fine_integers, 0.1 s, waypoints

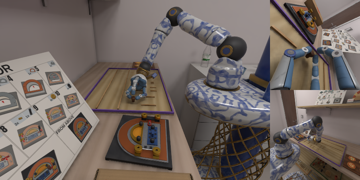R 490 96 53, 19 95 -24, 86 -5 50, 18, tips 0 -19 146, 12 8 144, -14 10 146. Base. Camera 451 669 348, 5 -90 -42, -100 -6 1
48952,9592,5266,-12326,-17535,-15395,1776,0,-1892,14567,1222,752,14449,-1435,979,14552,0,0,0

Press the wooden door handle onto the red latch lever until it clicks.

49327,10015,4466,-12329,-17550,-15382,1508,0,-1795,14552,1269,701,14439,-1230,778,14477,29,-58,-1
